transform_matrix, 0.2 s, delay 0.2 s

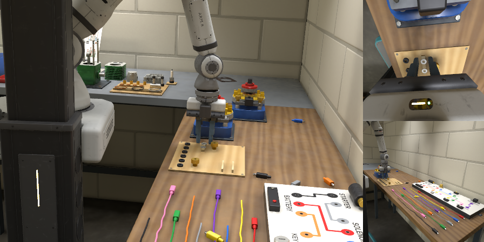R 150 -396 22, 0 0 -100, -13 -99 0, 25. Base. Camera -1195 -299 473, 96 -2 -28, -1 -100 4
matrix: 0.991 -0.134 0.000 0.150 -0.134 -0.991 -0.001 -0.396 0.000 0.001 -1.000 0.022; gripper: 0.025
base: 0.000 0.000 0.000

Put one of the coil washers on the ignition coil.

matrix: 0.991 -0.134 0.000 0.150 -0.134 -0.991 -0.002 -0.396 0.000 0.002 -1.000 0.019
